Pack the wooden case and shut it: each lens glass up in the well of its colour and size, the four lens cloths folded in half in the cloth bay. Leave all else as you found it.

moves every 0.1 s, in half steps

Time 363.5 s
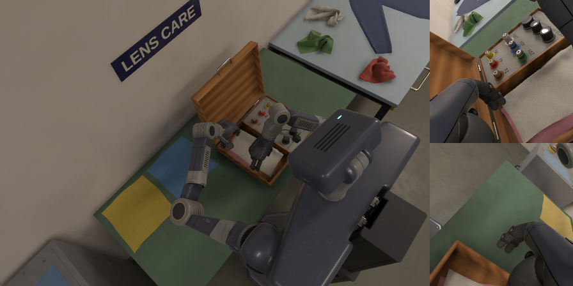C561 R517778371501600500434501425067t515505625i524587626m507588625r490540566l479539559e597766397 L484778399500600500434500425067t515495624i524412625m507412625r490460566l479461560e447740308

R448500450e442500521 L442500442
R448502450e439500518 L442502442
R448502450e437498515 L442502442
R448502452e435496514 L442502445
R446502457e435494511 L440502449
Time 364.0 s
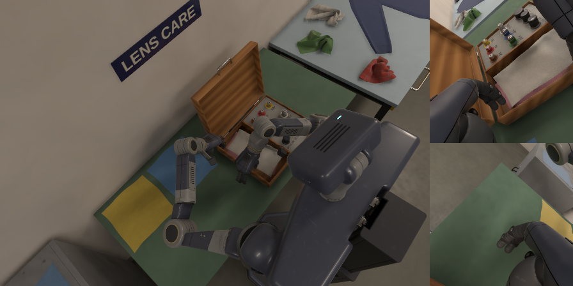C561 R501779357501600500434501425067t515505625i524587626m507588625r490540566l479539559e579765403 L466779383501600500434501425067t515495624i524412625m507412625r490460566l479461560e442744292

R443506465500496503500e436490508 L438506459498496501500
R441508477500494503500 L437508470498494501500
R437512491500492503500 L433510484500492500500
R433514502500488500500 L431512497500488500500
R434514512500486500500 L433514508500486500500
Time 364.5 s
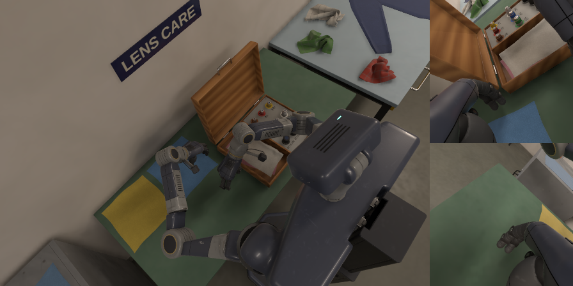C561 R485782353501600501439501420067t515505625i524587626m507588625r490540566l479539559e562761405 L449781378501600500439500421067t515495624i524412625m507412625r490460566l479461560e441745284

R438514517500488503500 L437516513500488500500
R449514518500490503500 L448514513500488503500
R459510514500492503500 L458508510500490503500
R471506509500494500500 L471506506500494500500
R481504506500496500500 L483504504500496500500
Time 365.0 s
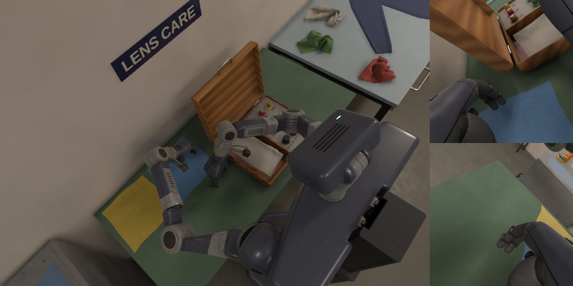C561 R471785357501600500447501415067t515505625i524587626m507588625r490540566l479539559e552757405 L435785381501600499447500415067t515495624i524412625m507412625r490460566l479461560e441743288

R493502504 L491500502
hold
hold
hold
hold
R502500499
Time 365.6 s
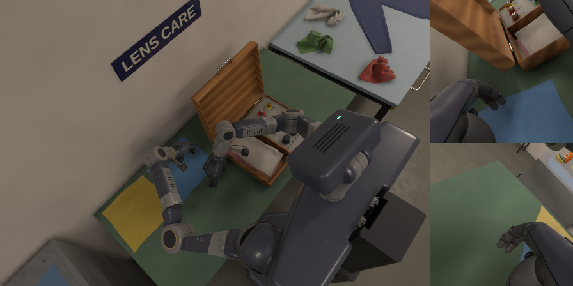C561 R470785358500600500448500415067t515505625i524587626m507588625r490540566l479539559e551756405 L434785381500600500448500415067t515495624i524412625m507412625r490460566l479461560e441743288

B502503498
B507513490
B515526480
L495502497 B522538472
B526545467
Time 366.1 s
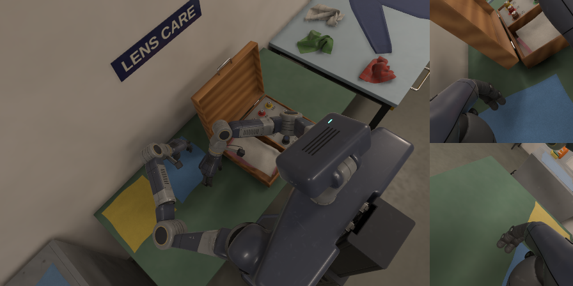C561 R464785359500600500443500418067t515505625i524587626m507588625r490540566l479539559e545756401 L429785384500600499443499418067t515495624i524412625m507412625r490460566l479461560e429743291

B528548465
B528547465
B524541469
B518531477
B510518486
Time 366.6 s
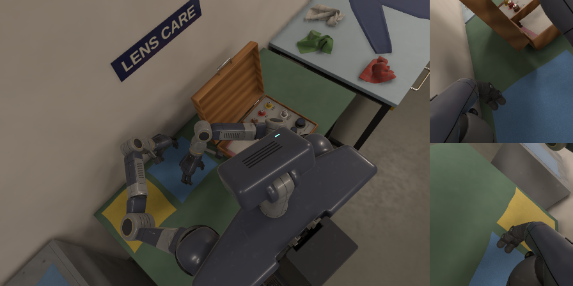C561 R444786362501600500434501425067t515505625i524587626m507588625r490540566l479539559e532757394 L412785391501600499434500425067t515495624i524412625m507412625r490460566l479461560e403743298

hold
hold
hold
hold
hold
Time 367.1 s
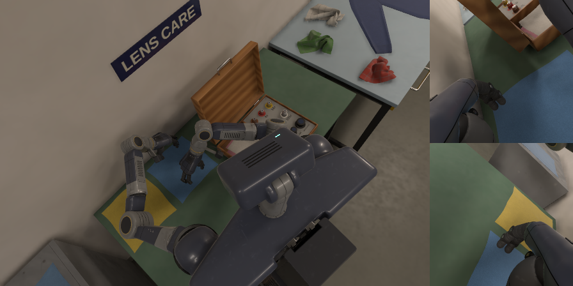C561 R445785362500600500433500426067t515505625i524587626m507588625r490540566l479539559e532757394 L413785392500600499433500426067t515495624i524412625m507412625r490460566l479461560e402743299

hold
hold
hold
hold
hold
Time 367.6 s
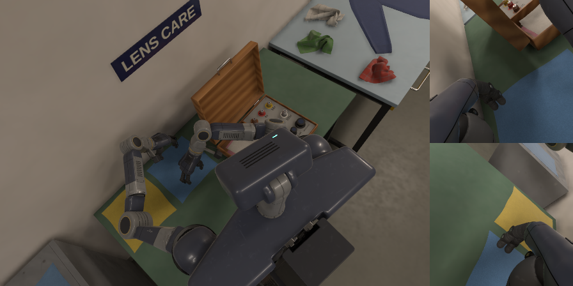C561 R444785362500600500433500426067t515505625i524587626m507588625r490540566l479539559e531756394 L412785392500600500433500425067t515495624i524412625m507412625r490460566l479461560e402743299

R498504501 L498504501
R497508505 L497508505
R495514510 L494516511
R491522514 L489522515
R489530518 L485532516
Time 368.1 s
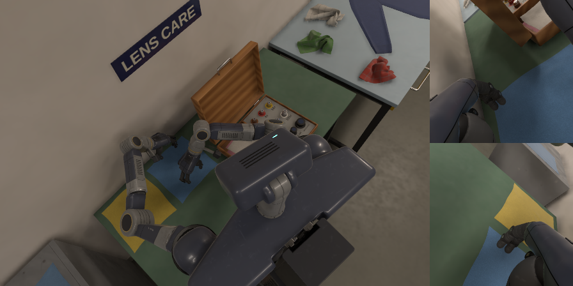C561 R443788364500600500433500426067t515505625i524587626m507588625r490540566l479539559e531757393 L411788394500600499433500425067t515495624i524412625m507412625r490460566l479461560e403743302

R489536518 L486538517
R491540514 L489540512501498502500
R494538508 L494538508
R500534503 L498536501
R502530499 L502530499
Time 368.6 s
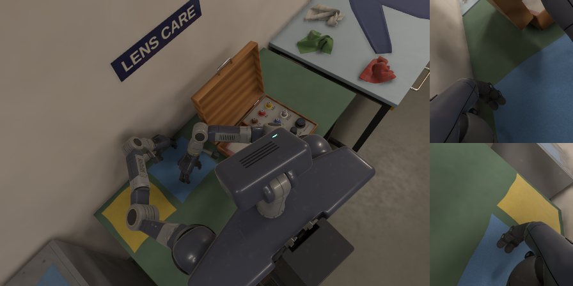C561 R440799368500600500433500426067t515505625i524587626m507588625r490540566l479539559e530760391 L408800397500600500434500425067t515495624i524412625m507412625r490460566l479461560e407746306

R502526499 L502524499
R502520499500498500500 L502520499
R502514499 L502514499
R502510499 L502508499
hold
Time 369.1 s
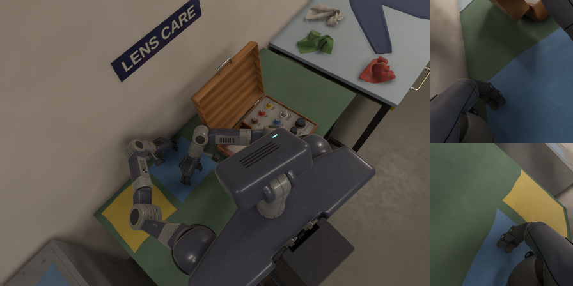C561 R440805368501600500434500425067t515505625i524587626m507588625r490540566l479539559e531761389 L408805398500600500434500425067t515495624i524412625m507412625r490460566l479461560e408747307

hold
hold
hold
R502500499 L503500497
L503502497
R502502499
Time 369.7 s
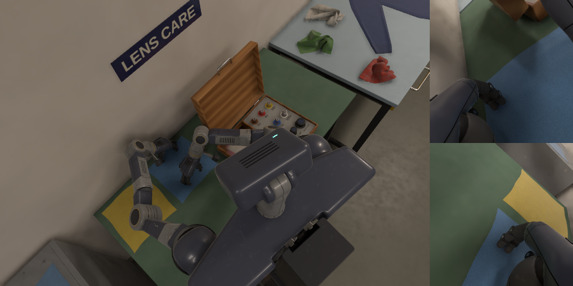C561 R440805368501600500434500425067t515505625i524587626m507588625r490540566l479539559e531762389 L408805397500600500434500425067t515495624i524412625m507412625r490460566l479461560e409748306

R502504499500500503500 L502502499
L502504499
R503502500
L503500497
R502502499
L500502497m500499500
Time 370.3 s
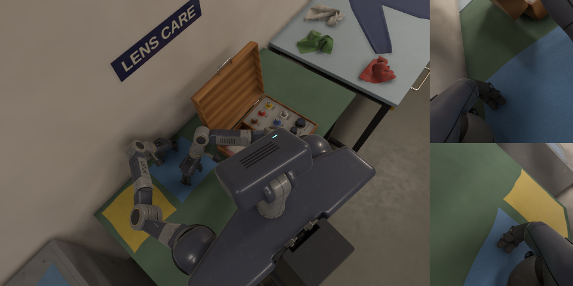C561 R440806368499600500434499425067t515505625i524587626m507588625r490540566l479539559e531762389 L408806397500600500434500425067t515495624i524412625m506412625r490460566l479461560e409748306

hold
hold
Rt500504500i500497500m500496501 Lt500496500i500504500m500504500
Rt500512500i500489500m500488500 Lt500488500i500512500m500512500
Lt500488500i500512500
Rt500511500i500489500m500488500 Lt500489500i500512500m500512500
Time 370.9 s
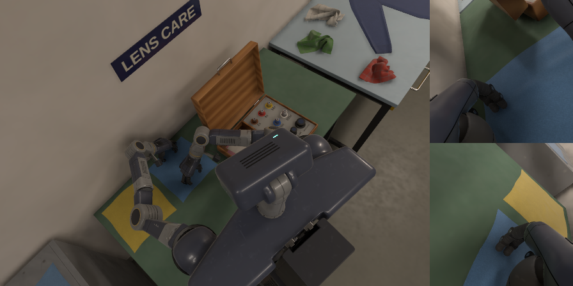C561 R440806368499600500434499425053t515511625i524579626m507579625r490540566l479539559e531762389 L408806398500600500434500425051t515486625i524422625m507419625r490460566l479461560e409748307

Rt500498500i500487500m500488500 Lt500490500i500512500m500512500
Ri500487500m500488500 Lt500490500i500513500m500512500
Rt500501499i499495499m500497499 L500502497t500490500i500510500m500512500
Rt501515498i499494498m500497498r500500499l500500499 Lt500490500i499500499m500506500
Rt502527496i498489497m499494497r500500497l500500497 Lt500495500m500504500
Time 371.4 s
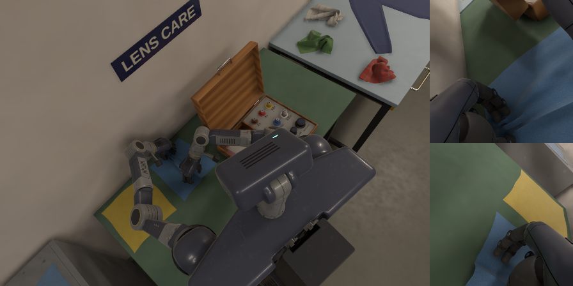C561 R440806368499600500434499425039t515515624i524570625m507568624r490540566l479539559e531762389 L408806398500600500434500425024t515473625i524433626m507435626r490460566l479461560e409748307

Rt502531493i498485496m499488496 Li500499500m500501500
Rt502525493i498487496m499489496r500500497 Lt500491497i499510499m499506498r500500499l500500499
Rt501515495i499490497m500490497r500500497l501501498 Lt501480493i499516497m499510496r500500497l500500497
Ri500493499m500493499l501501498 Lt502475490i498518495m499512495l501500497
Rt501506499i500492499m500494500r500500497l501501498 Lt502484494r500500497
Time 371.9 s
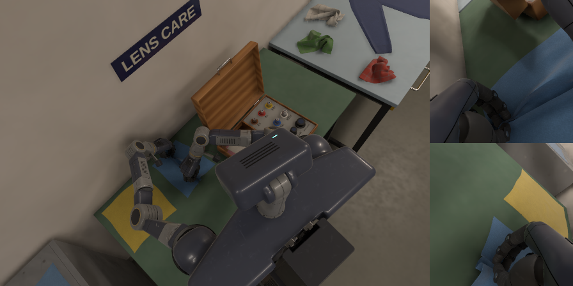C561 R440806368499600500434499425000t517544618i522555622m506554621r490540561l479540555e531762389 L408806397500600500434500425000t516457620i523443624m506444623r490460564l479461557e409748307

Rt500507498i499491498m500494499l500500498 Lt501494498i499505499m500504499r500500497l501499498
Rt500504500i499493499m500496500r500501497l500500498 Lt500497500i500503500m500503500l501500498
Rt499500501i499495500m500497501l500500498 Lt499501501i500502500m500502500r500500497l500500498
Rt499498502i500496500m500499502r500501498l500501498 Lt499502501i500502500m500501500r500500497l500500498
Rt499496502r500501498 Lt499503501i500501500m500501500l500499498
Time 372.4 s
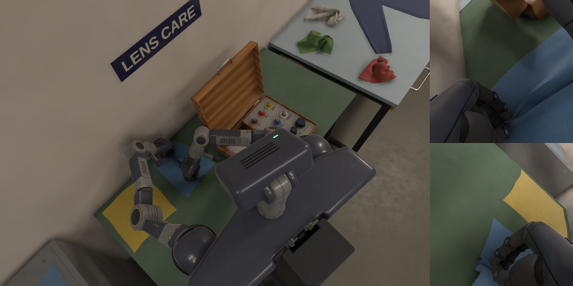C561 R440806367499600500434499425000t517543621i523552624m506551622r490541558l479540552e531762389 L408806397500600500434500425000t516458622i523444624m506444624r490460560l479461554e409748307

Rt499496502i500498500m500500501 Lt499504502m500500501r500499499
Rt499495502r499501500l500500501 Lt499504502i500499501m500499501r500498500l500499500
Rt499495502m500500501r499500502l500500502 Lr500498501l500500502
Ri500499500r500500504l500499503 Li500500501r500499503
Rr500499504l501499503 Lt500501500l500501503
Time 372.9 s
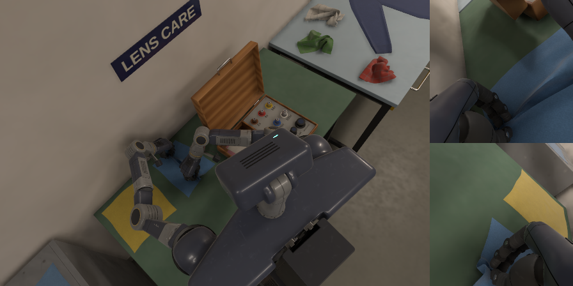C561 R440806368499600500434499425000t516537623i523551625m506551625r490541559l478541553e531762389 L408806397500600500434500425004t515463624i523444625m506444624r490459560l479460554e409748307

Rr500499503l501499503 L502500499m500501500r500501503
Rr500500503 Ll500500502
Rt499498501r500500502l500500502 Lr500501502
Rr500500502 Ll501500502
Rl500500502 Lt500501501
Rr500500501 Lr499500501
Rr500500501
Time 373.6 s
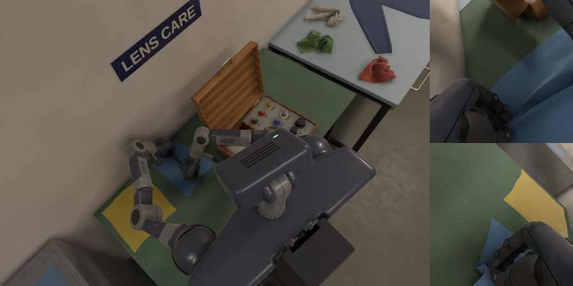C561 R440806368499600500434499425000t515537624i523551625m506551625r490541564l478540558e531762389 L408806397500600500434500425005t515464624i523445625m506445624r490460564l479460558e409748307

hold
Rt500501500i500498500m500498500 Lt500496499i500502500m500502500
Rt500505498i499496499m500496499r500500498l501500498 Lt501492498i500504499m500504499r500499498l500500498
Rt500507497i499495498m500496498r500500497 Lt501490497m500505499r500500497
Rt501508497m500496498l501500498 Li499505498l501500497
Rt501507498r500500497l500500498 Lt500492497r500500497
Ri499496499l500500498 Lm500504498l501499498
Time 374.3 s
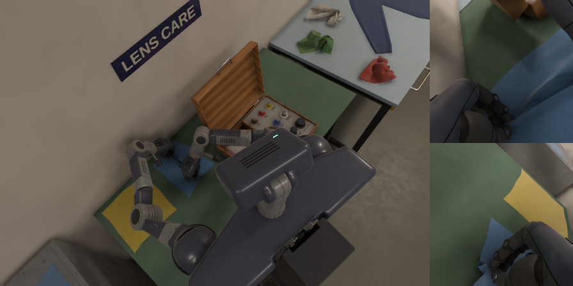C561 R440806368499600500434499425000t515539623i523549625m506548624r490541561l479540556e531762389 L408806398500600500434500425000t516461624i523446625m506446625r490460561l479460555e409748307

Rr500500497l500500498 Lr500499497l500500498
Rr500501497l500501498 Ll500500498
Rl500501498 Lr500499497l500500498
Ri499496498r500501498l500501498 Ll500499498
Rr500501498l500501498 Lr500499498
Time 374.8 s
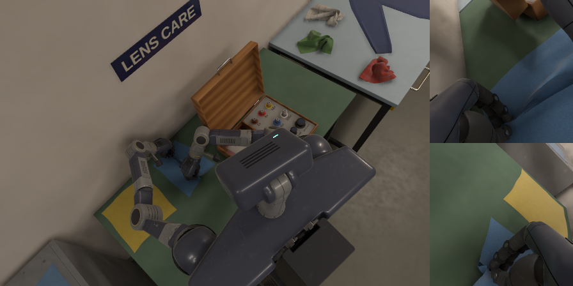C561 R440806368499600500434499425000t515540623i523548625m506548624r490542557l478541552e531762389 L408806397500600500434500425000t515461624i523446625m506447625r490459557l478459552e409748307

Lr500499499l500499499
Ri499497499r499501499 Lr500499499l500499499
Lr500499499
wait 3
R502498499 L500498497
R502496499 L500496497
R502494499 L502492499
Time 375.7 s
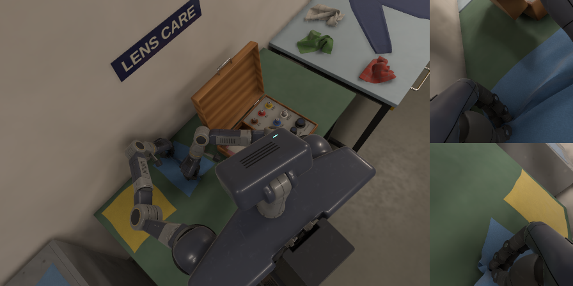C561 R440806368499600500434499425000t515540623i523548625m506547624r490542556l478542551e531762389 L408806397500600500434500425000t515461624i523446625m506447625r490457556l478458551e409748306

R502490499e498492507 L503488500
R502486499e498490510 L502484499
R502484499 L502482499
R502482499r500501500 L502482499e494488502
R502480499 L502480499e494486502
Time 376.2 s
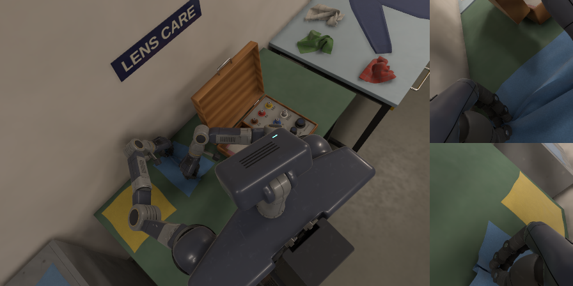C561 R440802368499600500434500425000t515540623i523548625m506547624r490543556l478542551e531761390 L407802397500600500434500425000t515461624i523447625m506447625r490457556l478458551e407746306

R502480499 L502480499500502500500e495488504
R502480499i499497499 L503478497
R502480499 L502478499
R502480499502500499500 L502478499
R500480497t500500501i500499500m500501501 L502480499
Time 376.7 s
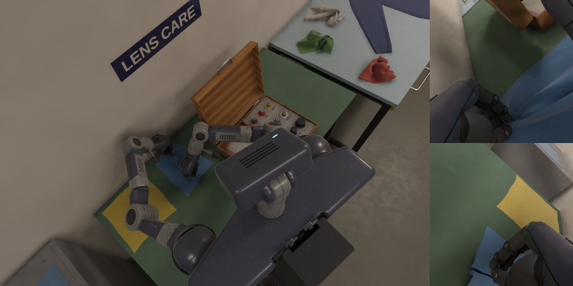C561 R440797368500600500434500425000t516540623i523549625m506547624r490543556l478542551e530759392 L407797397500600500433500426000t515461624i523447625m506447625r490457556l478458551e406744306

R500482497r500499502l501499501 L502482499
R502488499r500499503l501499502 L502486499
R502492499t500502499i499499499r500499503l501499503 L503490497
Rr500499502
hold
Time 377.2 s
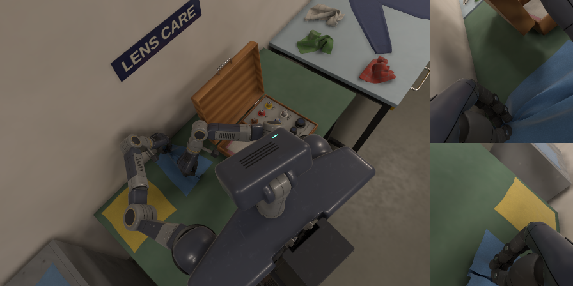C561 R440794368500600500434500425000t515539624i523548625m506548625r490542559l479540554e530758392 L408794397500600500433500426000t515461624i523447625m506447625r490457556l478458551e405743305

hold
R502502499i501504501r500500501 L502500499
R501504502t500499500i502507502m500505500r500500502l500500502 L502504499
R501508502t500491501i502514502m501515502r500500503l501498503 L503508497
R501512502t500486501i501520501m501518501r500501503l501498503 L503512497
R503516503t500487500m500516500r500500502l500499503 L502514499
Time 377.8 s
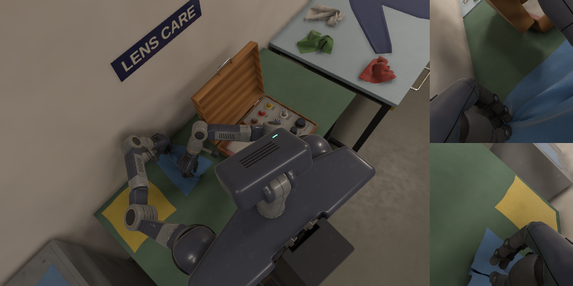C561 R439796368500600500434500425007t515534624i524555627m507558626r490541562l479539557e530758392 L408795397500600500433500426000t515461624i523447625m506447625r490457556l478458551e406744306

R501516504i500512499r500500502l500500502 L502516499
R500516506t500497500i500505499 L502518499
R500516503 L502518499
R500518503r500499501 L502516499
R501518504l500500501 L502516499
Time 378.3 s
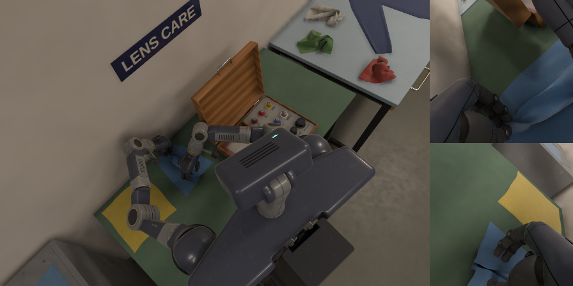C561 R439801370500600500434500425031t515524624i524570625m507570625r490541565l479539559e530760391 L407801397500600500433500426000t515461624i523447625m506447625r490457556l478458551e407746306

R501516504r500499501 L503516497
R503512503 L503514497500498500500
R501508502 L502510499
R501506502 L502506499
hold
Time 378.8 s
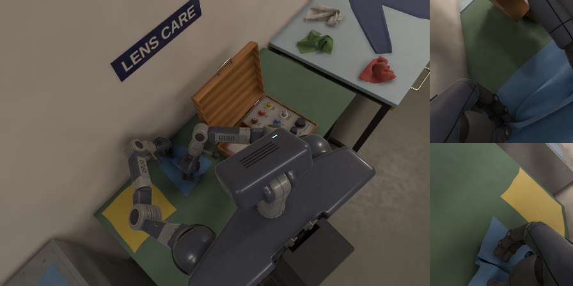C561 R439804371500600500434500425031t515524624i524570625m507570625r490540566l478539560e530761390 L408804397500600500434500425000t515461624i523447625m506447625r490457556l478458551e408747306

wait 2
R502500499 L502500499
R502502499 L502502499
R502504499 L502504499
R502504499498500501500 L503504497501502502500
L503504497
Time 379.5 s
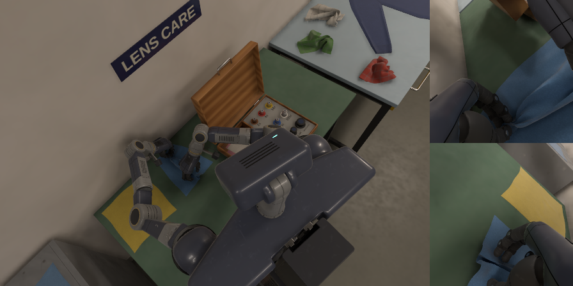C561 R439805371500600500434500425031t515524624i524570625m507570625r490540566l478539560e530761390 L407805397500600500434500425000t515461624i523447625m506447625r490457556l478458551e408748306

R502502499 L502504499
hold
R502502499 L503500497
R502502499
L502500499
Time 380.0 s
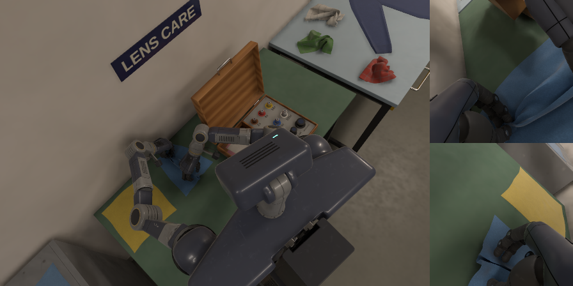C561 R439806371499600500434499425031t515524624i524570625m507570625r490540566l478539560e531761389 L408806397499600500433500425000t515461623i523447625m506447625r490457556l478458551e409748306

hold
hold
Rt500495500i500504500m500505500 Lt501493498i500503499
Rt500485499i500513500m500513500 Lt500504501i501493502m500493502r500501502l500501501
Rt501474499i500520500m500520500 Lt500524503i501479503m500473503r500502506l501501503
Rt501466498i500521500m500522500 Lt500538501i500461501m500461501r500503507l501503506
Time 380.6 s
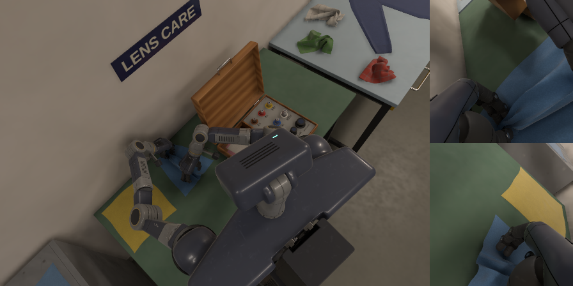C561 R439806371499600500434500425065t515506624i524586625m507585625r490540566l478539560e530761389 L408806397499600500433500426022t515471625i524436627m506432627r490459560l478459553e409748307

Rt501471497i499518500m500519500 Lt500539499i500464499m500466499r500501507l501502507
Rt500491499i499509500m499515500 Lt500531496i499469496m500473496
Rt499505501i500502500m499511499 Lt500510498i499482496m500483496r500499503
Rt499510502i500498500m499508499 Lt499500500i500497499m500488497l500500501
Lt500496501i501505501m500501501r500500501
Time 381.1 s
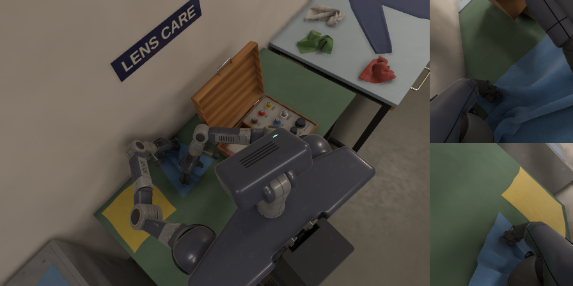C561 R439806371499600500434499425091t515494624i524597625m506603624r490540566l478539560e531762389 L408806398500600500433500426090t515503624i523400624m506397622r490459566l479461559e409748307

Rt500504501m500501501 Lt500497501m500507503
Rt500508501i500498500m501494501r500500499l500501499 Li500503501
Rt500512502i500496501m501490501r500500497l501500497 Lm500505501
Rt500513502i500495501m500491501l501501497 Lm500505500
Rt500508501r500500497
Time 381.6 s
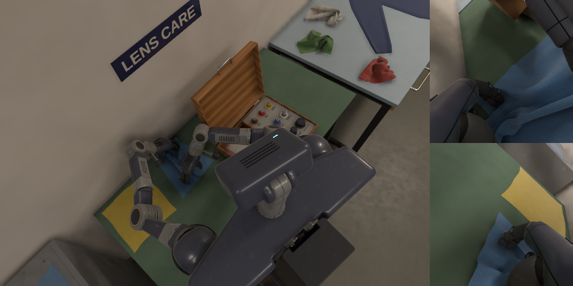C561 R439806371499600500434500425076t515503626i523592626m506595626r490540563l479539557e531761389 L408806398500600500433500426082t515501625i524405625m506404625r490460566l479461559e409748307

Rt500504500i500499500m500498500r500500497l501500497 Lm500503500
Rt500500499i500502500m500500499l500500498
Rt500499499i500502499r500501498l500500498
Rl500501499
Rr500501501l500501501 Lm500502501
Ri500499500m500499501r500500502l500500502
hold
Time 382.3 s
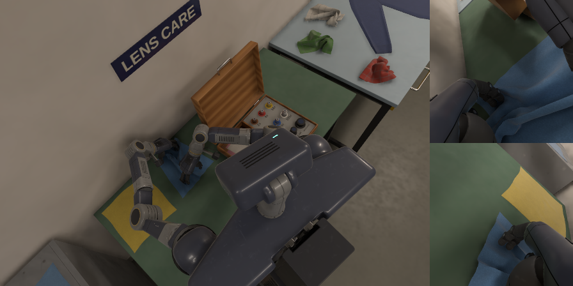C561 R439806371500600500434500425076t515503625i523593625m506595625r490541561l479540555e530761389 L408806398500600500433500426081t515501625i524405625m506405625r490460566l479461559e409748307

Rr500499502l500499502
hold
Rr500500502
Rl501500501
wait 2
L502498499
Rr500500501 L502496499499498498500m500503500
L502492499500498497500
Rl500500501 L500490497505500496500m500500499
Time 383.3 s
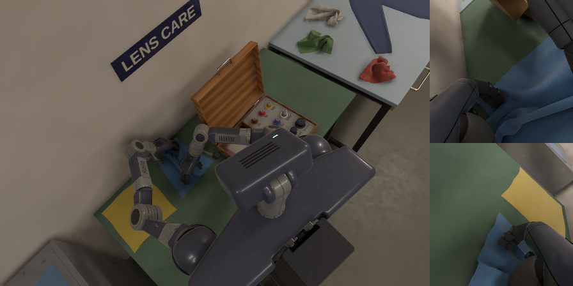C561 R439806371499600500434499425076t515502625i523592626m506594625r490541565l479539558e531762389 L408805397501600500434501425080t515501625i524405625m506407626r490460566l479461559e409748307

L499490496508500493500m500498500
L500492494509500492500
L502494496509500492500
L500494497509500492500
L499494496511500491500
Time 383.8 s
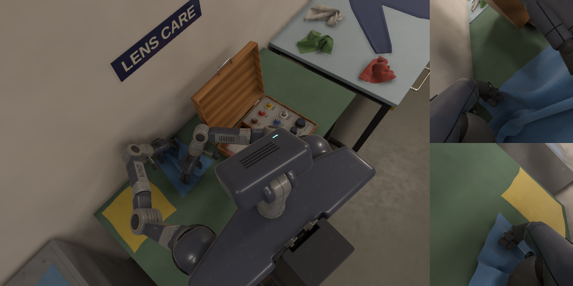C561 R439806371499600500434499425076t515503625i523592626m506594625r490541565l479539559e531762389 L407804397508599508434511425081t515501625i524405625m506405626r490460566l479461559e408750303

L500494494509500492500
L502494496508500493500
L500496497506500495500
L500498497505500496500
hold
